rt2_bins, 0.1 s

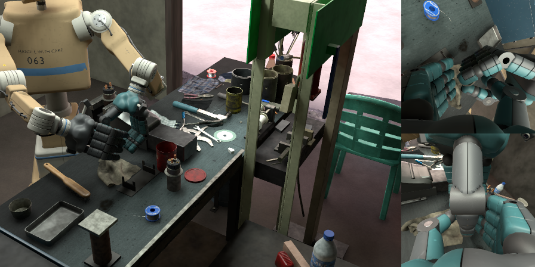R 653 235 175, -10 86 -50, 93 26 25, 31, tips 0 -30 180, 43 27 183, 14 27 183, -14 27 183, -43 27 183. L 646 246 182, 35 -44 -83, 11 -86 50, 66, tips 0 47 181, 43 -45 183, 14 -45 183, -14 -45 183, -43 -45 183. Camera 2074 192 1094, -82 21 -53, 23 97 2

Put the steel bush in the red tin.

0 128 128 128 128 128 128 230 128 128 128 128 128 128 128 128 128 128 128 128 128 128 128 128 128 128 128 128 128 177 128 124 128 128 132 128 128 132 128 128 132 128 128 132 128
